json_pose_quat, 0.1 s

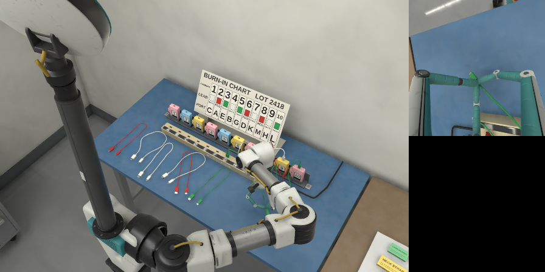R 532 -254 816, -20 -27 -94, 57 75 -34, 0, tips 0 -2 164, 7 4 167, -7 3 167. Base. Camera -284 -604 2300, 51 41 -75, 59 -81 -4
{"arm": {"position": [0.532, -0.254, 0.816], "rotation": [0.055, -0.317, -0.933, 0.162], "gripper": 0.000, "thumb": [0.000, -0.002, 0.164], "index": [0.007, 0.004, 0.167], "middle": [-0.007, 0.003, 0.167]}, "base": [0.000, 0.000, 0.000]}

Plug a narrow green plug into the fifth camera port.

{"arm": {"position": [0.540, -0.244, 0.831], "rotation": [0.038, -0.336, -0.930, 0.144], "thumb": [0.000, 0.002, 0.163], "index": [-0.002, -0.001, 0.161], "middle": [0.002, -0.001, 0.161]}}
